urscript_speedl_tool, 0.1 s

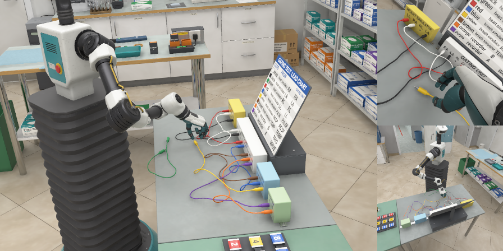R -17 910 1742, -2 100 8, 97 0 26, 22, tips 14 28 125, 24 65 125, 7 65 125, -10 40 66, -22 39 59. Base. Camera 969, -3 44 90, 100 6 0

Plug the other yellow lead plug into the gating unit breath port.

speedl(in_tool([0.046, 0.005, 0.018, 0.00, 0.00, 0.00]), a=5)
rq_move(198)
set_thumb([0.000, 0.000, 0.000])
set_index([0.000, 0.000, 0.000])
set_middle([0.000, 0.000, 0.000])
set_ring([0.000, 0.000, 0.000])
set_little([0.000, 0.000, 0.000])
set_base([0.000, 0.000, 0.00])
